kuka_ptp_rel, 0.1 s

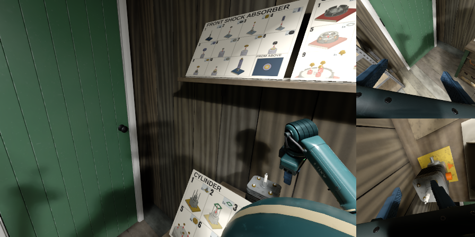R joints -47 46 89 105 -135 111 148, 90 -710 334, -2 -40 -92, 23 89 -39, 60. L joints 29 61 13 131 -92 82 -21, 418 265 498, 68 -51 -53, -73 -55 -41, 110. Torso joints 479. Base. Head -50 17. Camera 90 -72 693, 62 -73 -29, -76 -64 0

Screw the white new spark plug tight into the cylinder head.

R: PTP_REL {A1 -0.54, A2 -4.61, A3 0.74, A4 4.76, A5 -2.47, A6 -2.66, A7 -0.83}
L: PTP_REL {A1 -0.09, A2 -0.01, A3 0.14, A4 0.03, A5 0.04, A6 0.03, A7 -0.01}
